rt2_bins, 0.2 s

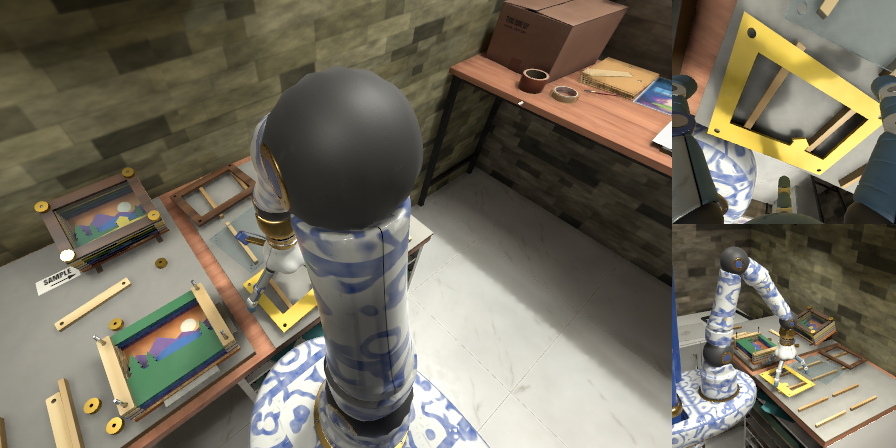R 340 -49 44, 0 0 -100, 8 -100 0, 142, tips 0 -99 135, 86 50 135, -86 50 135. Base. Camera 0 103 663, 50 -40 -77, -63 -78 0

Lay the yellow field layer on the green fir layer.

0 128 128 127 127 129 128 0 128 128 128 128 128 128 128 128 128 128 128 128
